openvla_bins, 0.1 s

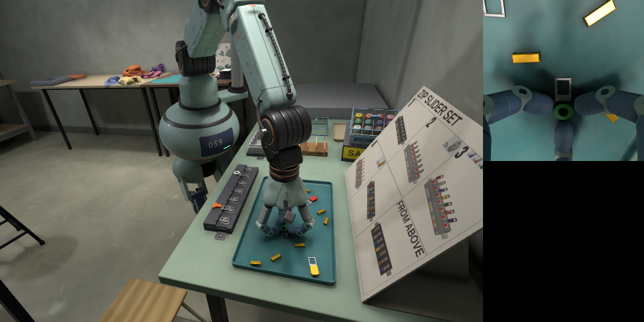R 97 159 586, 7 88 48, -84 -20 50, 23, tips 0 -20 133, 17 10 132, -17 10 132. Base. Camera 433, -8 -87 -48

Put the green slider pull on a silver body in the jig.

128 129 128 128 128 128 25 128 128 128 128 128 128 128 128 128 128 128 128
